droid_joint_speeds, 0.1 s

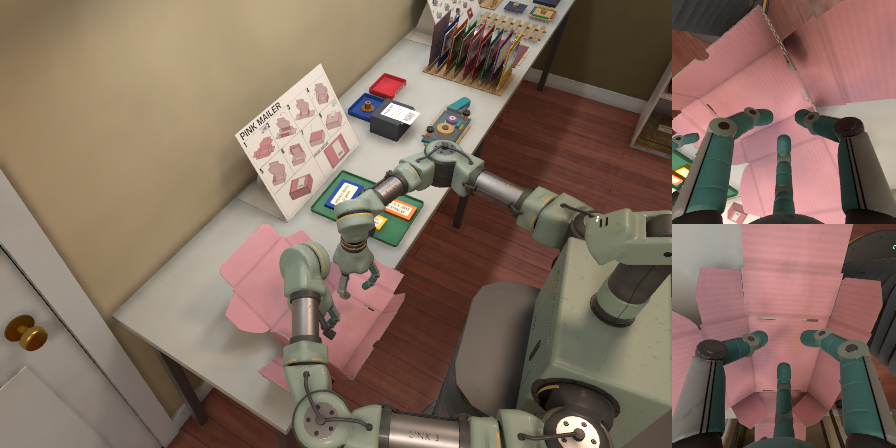R joints 86 27 -86 96 -126 109 70, 506 -94 81, -3 5 -100, -81 59 6, 44, tips 0 -30 147, 26 15 147, -26 15 147. L joints 84 20 -75 86 -139 126 101, 536 68 124, -2 -5 -100, 17 98 -5, 30, tips 0 23 146, 20 -11 146, -20 -12 147. Torso joints 266. Base. Camera 270 568 1105, 26 -61 -75, -92 -39 0

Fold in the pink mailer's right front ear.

[-0.06, 0.16, 0.21, -0.01, 0.17, 0.13, 0.40, 0.69, 0.000, 0.000, 0.000, 0.000, 0.000, 0.000, 0.000, 0.000, 0.000, -0.05, -0.33, -0.53, -0.10, -0.03, -0.34, 0.54, 0.79, 0.000, 0.000, 0.000, 0.000, 0.000, 0.000, 0.000, 0.000, 0.000, 0.001, 0.000, 0.000, 0.00]
